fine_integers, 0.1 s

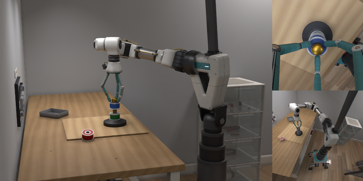R 461 -267 144, 0 0 -100, -96 28 0, 37, tips 0 -25 200, 22 12 200, -22 12 200. Base. Camera 1322 1380 538, -51 -84 -18, -86 52 -1
46109,-26736,14421,18819,-25144,-18,3723,0,-2503,19957,2193,1214,19956,-2182,1210,19953,0,0,0

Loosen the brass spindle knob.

46150,-26717,14460,10779,-29506,-38,3702,0,-2509,19954,2210,1213,19953,-2195,1208,19947,-3,-5,0
